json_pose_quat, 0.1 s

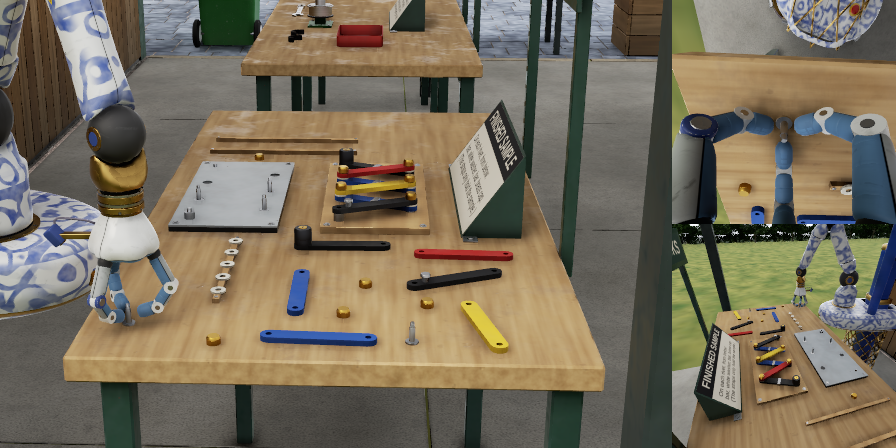R 352 -110 872, 0 0 -100, 21 98 0, 24, tips 0 -20 133, 17 10 132, -17 10 132. Base. Camera 1043 -1329 1491, -29 90 -34, 95 31 0
{"arm": {"position": [0.352, -0.110, 0.872], "rotation": [0.000, 0.104, 0.995, -0.002], "gripper": 0.024, "thumb": [0.000, -0.020, 0.133], "index": [0.017, 0.010, 0.132], "middle": [-0.017, 0.010, 0.132]}, "base": [0.000, 0.000, 0.000]}

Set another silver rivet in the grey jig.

{"arm": {"gripper": 0.014, "thumb": [0.000, -0.015, 0.133], "index": [0.013, 0.007, 0.132], "middle": [-0.013, 0.008, 0.132]}}
